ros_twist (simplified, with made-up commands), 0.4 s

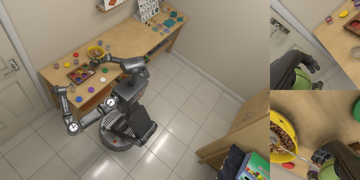R 609 -114 67, 95 29 -11, -15 13 -98, 27, tips 15 26 124, 21 67 126, 4 68 125, -12 68 122, -27 70 109. L 447 391 164, -1 0 -100, -100 9 1, 26, tips 15 -26 125, 24 -67 126, 6 -67 126, -10 -40 66, -21 -39 60. Base. Camera -354 731 1551, 23 -50 -83, -76 -63 18

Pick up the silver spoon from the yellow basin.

right_twist: {linear: {x: 0.000, y: 0.000, z: 0.000}, angular: {x: 0.00, y: 0.00, z: 0.00}}
right_gripper: {position: 0.016}
right_thumb: {thumb_x: 0.000, thumb_y: 0.015, thumb_z: 0.000}
right_index: {index_x: 0.000, index_y: -0.014, index_z: 0.000}
right_middle: {middle_x: 0.000, middle_y: -0.010, middle_z: 0.000}
right_ring: {ring_x: 0.000, ring_y: -0.013, ring_z: 0.000}
right_little: {little_x: 0.000, little_y: -0.012, little_z: 0.000}
left_twist: {linear: {x: 0.000, y: 0.000, z: 0.000}, angular: {x: 0.00, y: 0.00, z: 0.00}}
left_gripper: {position: 0.026}
left_thumb: {thumb_x: 0.000, thumb_y: 0.000, thumb_z: 0.000}
left_index: {index_x: 0.000, index_y: 0.000, index_z: 0.000}
left_middle: {middle_x: 0.000, middle_y: 0.000, middle_z: 0.000}
left_ring: {ring_x: 0.000, ring_y: 0.000, ring_z: 0.000}
left_little: {little_x: 0.000, little_y: 0.000, little_z: 0.000}
cmd_vel: {linear: {x: 0.000, y: 0.000}, angular: {z: 0.000}}
